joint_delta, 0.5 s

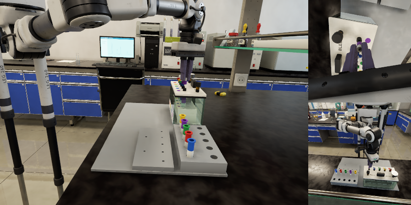R joints 25 104 -85 91 104 -94 -64, 744 197 189, -1 0 -100, -77 -64 0, 10. Torso joints 659. Base. Camera 845 -494 302, -29 91 -30, 95 31 4

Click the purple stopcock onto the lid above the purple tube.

R501491494504491506501490 B500500500
